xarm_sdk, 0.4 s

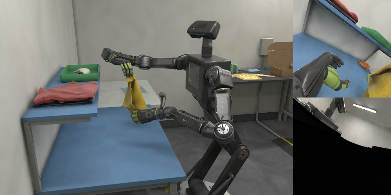R 480 -142 1196, -29 37 -88, -53 70 47, 3, tips 18 41 123, 21 60 125, 4 57 124, -13 54 122, -28 56 109. L 464 68 1015, 18 -92 -34, -98 -19 0, 52, tips 15 -13 124, 21 -80 125, 4 -80 125, -12 -81 122, -28 -83 109. Base. Camera 719 1440 1574, -20 -93 -31, -98 22 -1
right.set_servo_cartesian([480.2, -142.0, 1195.8, 151.8, -0.3, -142.7])
right.set_gripper_position(23)
right.move_thumb(18.2, 40.8, 122.7)
right.move_index(20.7, 60.1, 125.4)
right.move_middle(4.0, 56.6, 124.0)
right.move_ring(-12.8, 53.8, 121.8)
right.move_little(-27.7, 56.0, 109.4)
left.set_servo_cartesian([463.9, 67.7, 1014.8, -179.7, -69.9, -79.3])
left.set_gripper_position(460)
left.move_thumb(15.0, -13.4, 124.4)
left.move_index(20.9, -80.4, 125.0)
left.move_middle(4.2, -80.4, 125.4)
left.move_ring(-12.2, -81.4, 121.9)
left.move_little(-27.8, -83.1, 108.9)
base.move(0.0, 0.0, 0.0)

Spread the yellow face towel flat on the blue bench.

right.set_servo_cartesian([480.1, -142.0, 1195.9, 151.9, -0.3, -142.7])
right.set_gripper_position(0)
right.move_thumb(16.2, 48.5, 119.8)
right.move_index(21.1, 53.2, 123.0)
right.move_middle(4.0, 55.9, 123.8)
right.move_little(-27.6, 56.0, 109.4)
left.set_servo_cartesian([463.8, 67.7, 1014.8, -179.7, -69.9, -79.3])
left.move_thumb(15.1, -13.6, 124.4)
left.move_index(20.9, -80.4, 124.9)
left.move_middle(4.2, -80.5, 125.4)
left.move_ring(-12.2, -80.9, 121.8)
